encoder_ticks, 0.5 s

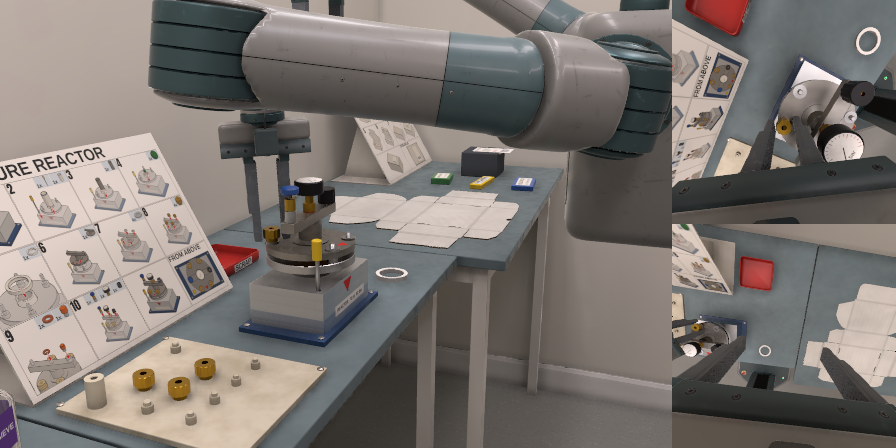R joints 122 25 -95 87 -62 100 -117, 591 -109 368, 0 0 -100, 0 -100 0, 128. L joints 101 42 -97 115 -80 87 -163, 537 188 137, -3 -2 -100, -82 -57 3, 30. Torso joints 630. Base. Camera 42 1028 414, 40 -88 -27, -91 -41 -2
3434,2332,970,3039,1347,3186,722,128,3200,2527,950,3354,1133,3038,192,30,630,0,0,2048

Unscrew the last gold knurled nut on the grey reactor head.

3434,2332,969,3039,1347,3186,722,128,3199,2526,950,3353,1132,3037,191,0,630,0,0,2048
